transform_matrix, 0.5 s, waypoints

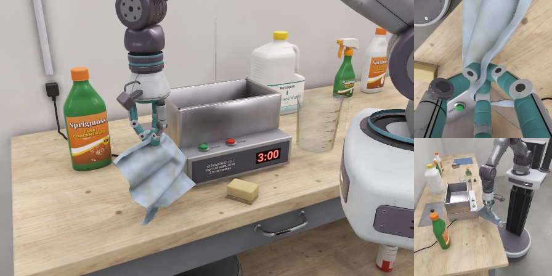R 483 -11 177, -1 0 -100, 90 -44 -1, 0, tips 0 -7 126, 5 3 125, -2 1 124. Camera 165 571 461, 31 -86 -40, -94 -34 -1
matrix: 0.436 0.900 -0.009 0.483 0.900 -0.436 -0.001 -0.011 -0.005 -0.008 -1.000 0.177; gripper: 0.000; thumb: 0.000 -0.007 0.126; index: 0.005 0.003 0.125; middle: -0.002 0.001 0.124

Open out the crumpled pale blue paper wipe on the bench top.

matrix: 0.437 0.886 0.156 0.485 0.897 -0.442 -0.007 -0.010 0.063 0.143 -0.988 0.177; gripper: 0.029; thumb: 0.000 0.017 0.110; index: -0.020 -0.012 0.104; middle: 0.020 -0.012 0.105
